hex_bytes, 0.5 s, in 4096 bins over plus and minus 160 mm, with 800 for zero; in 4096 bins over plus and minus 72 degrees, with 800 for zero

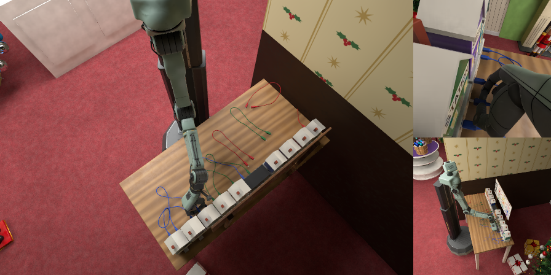R -103 1461 178, 35 91 -24, -86 21 -46, 0, tips 24 42 128, 27 68 131, 8 54 75, -13 52 67. Base. Camera 1485, -4 92 38, 100 4 0

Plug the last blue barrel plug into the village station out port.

8517EE829800800800FFF81380B800800800800800800800800800800800800800
